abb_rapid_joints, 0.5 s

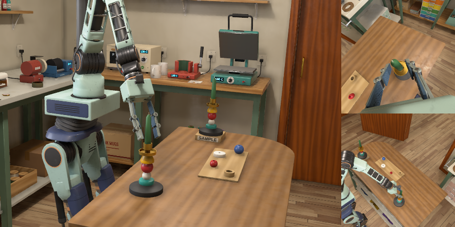R joints 37 18 -3 127 39 3 142, 440 -331 205, 43 -34 -84, -63 -77 -1, 50. Torso joints 438. Base. Camera 978 -1677 624, -32 92 -24, 94 33 4
MoveAbsJ [36.5,17.9,-3.2,126.7,38.9,2.8,141.9], vmax, fine, tool0;
g_MoveTo 49.9;
Set_torso [438.1];
Set_base [0.0,0.0,0.0];

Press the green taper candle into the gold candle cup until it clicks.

MoveAbsJ [34.8,15.3,-5.5,128.2,38.5,4.3,142.3], vmax, fine, tool0;
g_MoveTo 55.2;
